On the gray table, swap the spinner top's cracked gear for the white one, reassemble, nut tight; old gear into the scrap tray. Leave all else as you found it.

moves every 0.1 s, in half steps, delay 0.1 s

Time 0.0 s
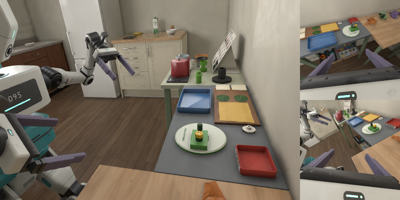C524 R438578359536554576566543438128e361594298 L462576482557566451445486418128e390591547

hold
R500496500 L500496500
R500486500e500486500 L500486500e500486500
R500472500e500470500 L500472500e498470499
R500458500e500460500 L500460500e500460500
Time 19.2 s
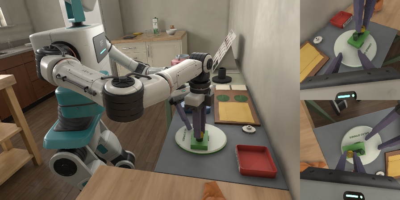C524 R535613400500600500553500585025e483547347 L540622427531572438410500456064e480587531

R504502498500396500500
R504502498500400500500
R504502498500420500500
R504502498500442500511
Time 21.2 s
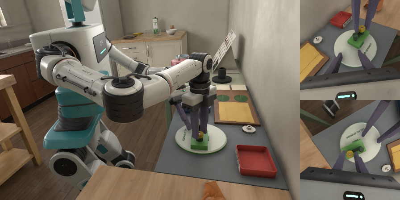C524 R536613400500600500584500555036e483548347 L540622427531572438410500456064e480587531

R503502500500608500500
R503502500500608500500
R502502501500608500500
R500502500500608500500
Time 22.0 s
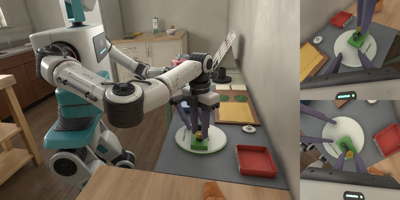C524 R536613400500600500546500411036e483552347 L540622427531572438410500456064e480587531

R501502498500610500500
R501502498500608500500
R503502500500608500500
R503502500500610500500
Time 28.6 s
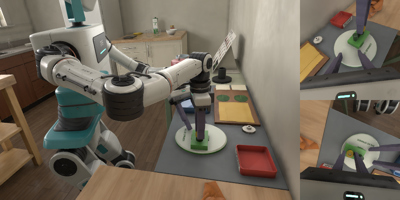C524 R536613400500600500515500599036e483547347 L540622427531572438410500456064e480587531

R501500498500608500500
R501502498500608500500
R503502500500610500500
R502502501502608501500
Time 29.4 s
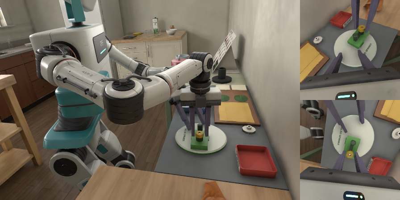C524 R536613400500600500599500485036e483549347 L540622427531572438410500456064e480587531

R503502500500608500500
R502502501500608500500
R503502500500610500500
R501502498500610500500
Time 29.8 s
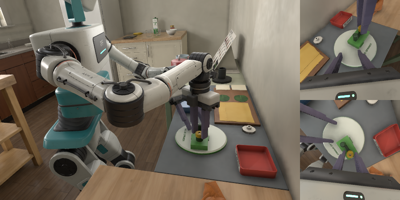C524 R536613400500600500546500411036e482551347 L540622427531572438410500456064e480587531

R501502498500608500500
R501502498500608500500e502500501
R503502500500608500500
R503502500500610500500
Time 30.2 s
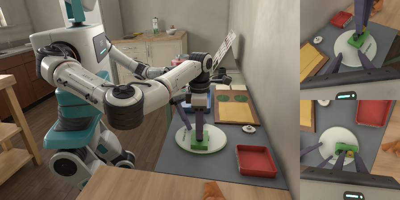C524 R536613400500600500465500406036e482552347 L540622427531572438410500456064e480587531

R501504498502610501500
R503502500500608500500
R501502498499608502500
R500502500500606500500
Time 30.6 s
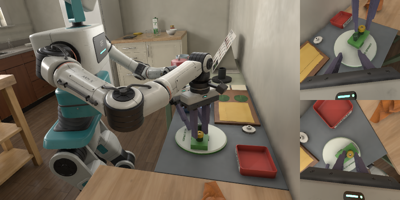C524 R536613400500600500407500463036e482554348 L540622427531572438410500456064e480587531

R503502500500596500500
R503502500500580500500
R500502500502546501500
R501502498502516501500
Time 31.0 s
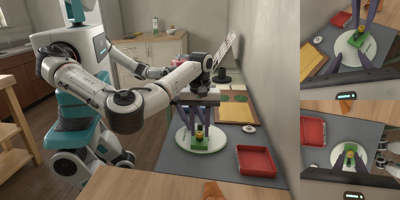C524 R536613400500600500404500527036e482556349 L540622427531572438410500456064e480587531

hold
hold
R502502501500498500464
hold
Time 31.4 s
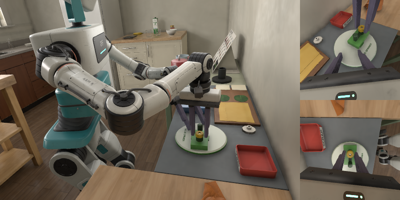C524 R536613400500600500409500540036e482557349 L540622427531572438410500456064e480587531

hold
hold
hold
hold
R503502500500466500500
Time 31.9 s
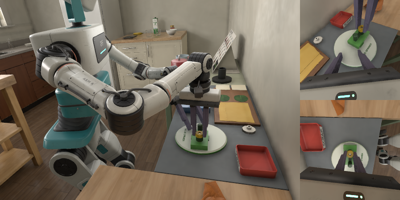C524 R536613400500600500408500540026e482557349 L540622427531572438410500456064e480587531

R503502500500430500500
R503502500500410500500
R503502500500398500500
R503502500500392500500
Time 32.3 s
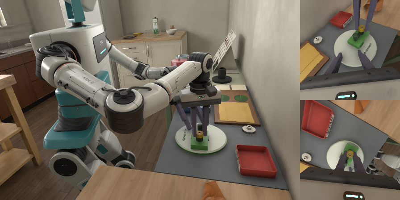C524 R536613400500600500401500486026e482555348 L540622427531572438410500456064e480587531

R503502500500392500500
R503502500500392500500
R503502500500390500500
R503502500500390500500
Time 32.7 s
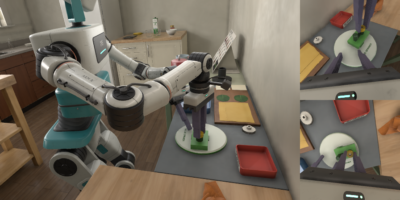C524 R535613400500600500443500418026e482553348 L540622427531572438410500455064e480587531

R503502500500392500500
R504502501500392500500
R504502501500390500500
R504502501500390500500
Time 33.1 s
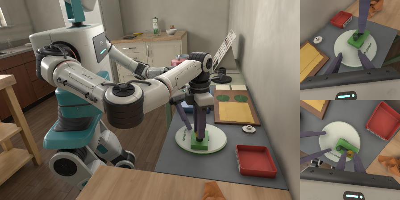C524 R535613400500600500523500403026e482552347 L540622427531572438410500455064e480587531

R504502501500390500500
R504502501500390500500
R504502501500392500500
R503502503502392501500
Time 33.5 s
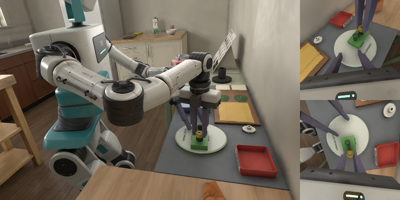C524 R535613400500600500582500443026e483550347 L540622427531572438411500455064e480587531

R503502503502390501500
R503502503500390500500
R503502503502392501500
R502502501502392501500
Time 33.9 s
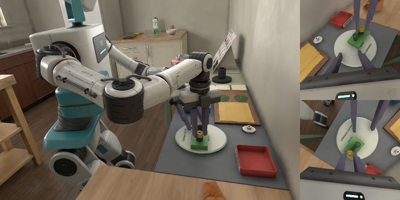C524 R536613400500600499597500523026e483549347 L540622427531572438410500455064e480587531

R502502501500390500500
R502502501500390500500e501488498
R502502501502390501500
R502502501502390501500
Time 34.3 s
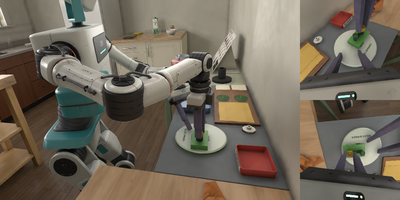C524 R536613400500600500539500592026e483547347 L540622427531572438411500455064e480587531

R502502501500394500500
R502502501500404500500
R502502501500420500510
R502502501500454500500
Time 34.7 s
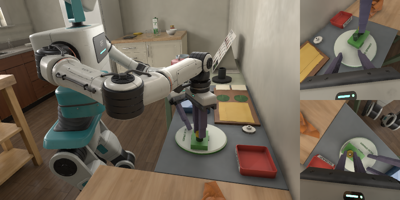C524 R536613400500600500465500594026e483546346 L540622427531572438410500455064e480587531

R503502500502484501500
hold
R501502498499506502500
R501502498499530502500
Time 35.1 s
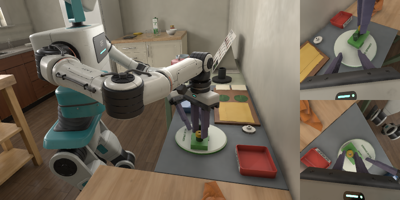C524 R536613400500600500453500588036e483546346 L540622427531572438410500455064e480587531

R501502498500558500500
R501502498500582500500
R501502498500600500500
R503502500500608500500
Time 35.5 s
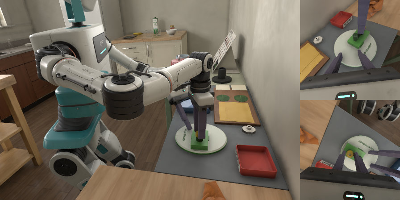C524 R536613400500600500500500600036e483546347 L540622427531572438410500456064e480587531

R501502498500610500500
R501502498500608500500
R501504498500608500500
R502504501500610500500
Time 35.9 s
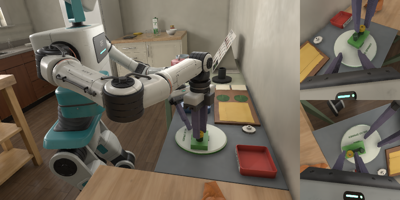C524 R536613400500600500574500567036e483548347 L540622427531572438410500456064e480587531

R502502501500610500500e502500501
R503502500500608500500
R503500500500608500500
R503502500500608500500
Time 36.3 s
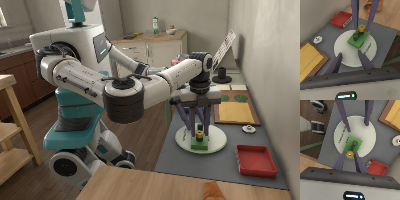C524 R536613400500600500599500490036e483548347 L540622427531572438410500455064e480587531

R501502498500608500500
R501502498500610500500
R503502500500610500500
R503504500500608500500
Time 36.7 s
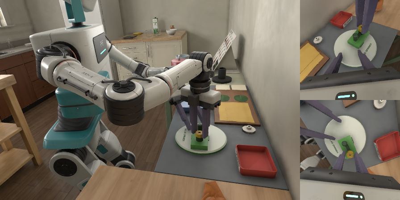C524 R536613400500600500559500419036e483550347 L540622427531572438410500455064e480587531

R501502498500608500500
R501502498500608500500
R501502498500610500500
R502502501500610500500
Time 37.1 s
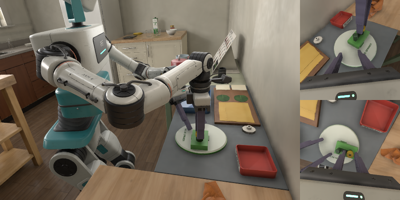C524 R536613400500600500480500402036e483552348 L540622427531572438410500456064e480587531

R502502501500608500500
R501502498500608500500
R501502498500606500500e498500499
R503502500500592500500
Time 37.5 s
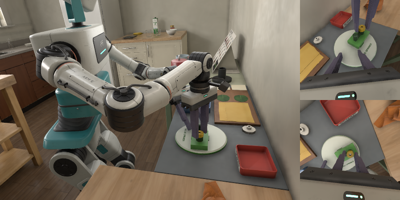C524 R536613400500600500414500449036e482554348 L540622427531572438410500456064e480587531

R503502500500570500500
R501504498499540502500
hold
hold
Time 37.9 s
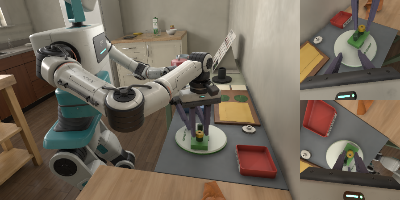C524 R536613400500600500400500490036e482554348 L540622427531572438410500456064e480587531

hold
R502502501500500500464
hold
R501502498
hold
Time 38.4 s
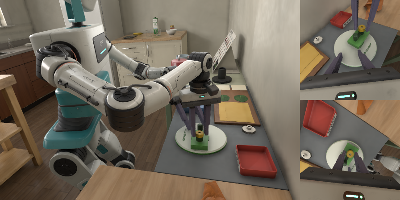C524 R536613400500600499400500490036e482554348 L540622427531572438410500456064e480587531

hold
R503502500
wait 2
R503502500502478501500
R503502500502450501500
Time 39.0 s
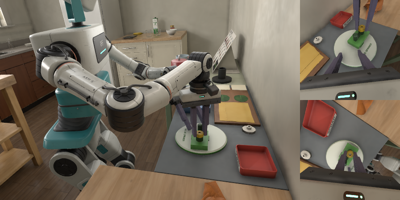C524 R536613400500600499400500490026e482554348 L540622427531572438410500456064e480587531

R503502500500424500500
R503502500500406500500
R503502500502398501500
R503502500502396501500
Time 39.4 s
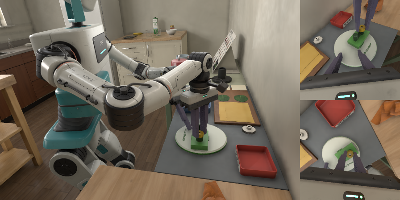C524 R535613400500600500420500441026e482553348 L540622427531572438410500455064e480587531

R503502500500394500500
R503502500500394500500
R503502500500396500500
R503502500500396500500
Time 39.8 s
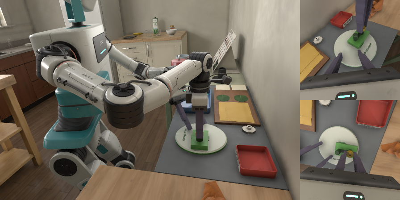C524 R535613400500600500477500403026e483552347 L540622427531572438410500455064e480587531

R504502501500394500500
R504502501500394500500
R504502501500394500500
R504502501500394500500
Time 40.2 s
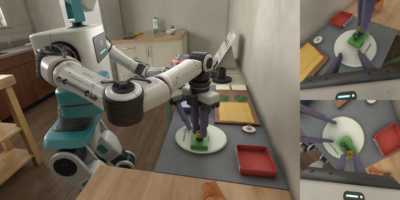C524 R535613400500600500562500422026e483550347 L540622427531572438410500455064e480587531

R503502503500396500500
R502502501502396501500
R502502501502394501500
R502502501500398500500
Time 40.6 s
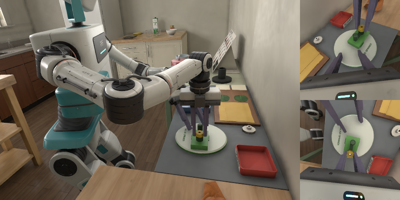C524 R536613400500600500598500481026e483549347 L540622427531572438410500455064e480587531

R502502501500418500500
R502502501502440501500
R502500501502468501500
R502498501
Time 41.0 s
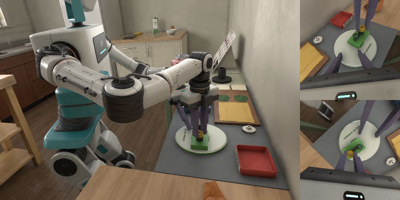C524 R536613400500600500586500551026e483548347 L540622427531572438411500455064e480587531

R502498501
R502500501500500500500
hold
hold
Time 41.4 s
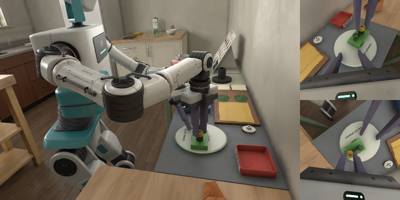C524 R536612400500600500583500555026e483548347 L540622427531572438411500455064e480587531

R503488500 L499524504
R500476500502502501500 L499520504
R491472495500516500500 L500514503
R478476489500530500500 L499510502
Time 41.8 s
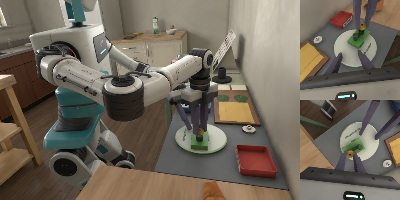C524 R536609400500600500584500555026e483546347 L540622427531573438411500455064e480587531

R459482480500534500500
R440488474499534502500
R434498472500532503500
R440506474502532501500
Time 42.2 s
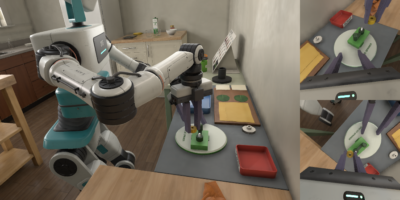C524 R527605396501600500594499533026e477545340 L540622427530573439410500455064e480586531

R448516478502534501500
R458526481500534503500e467500477
R467538487499534502500e475504483
R475546489500534500500e477512487
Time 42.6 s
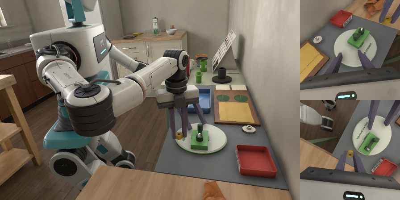C524 R515608391500600500600500508026e468545333 L540622427530574439410500455064e480586531

R483556493500532500500e484514491
R491560495500530500500e490516496
R497552497500518500500
R500542500
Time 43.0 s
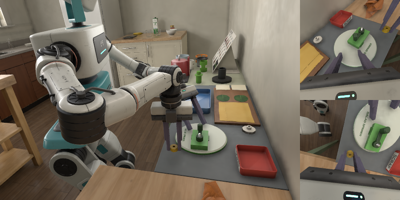C524 R511620390500600500598500482026e464548331 L540622427530573439410500456064e480586531

R500530500
R500518500500500500500
R500508500
R500504500500500500510
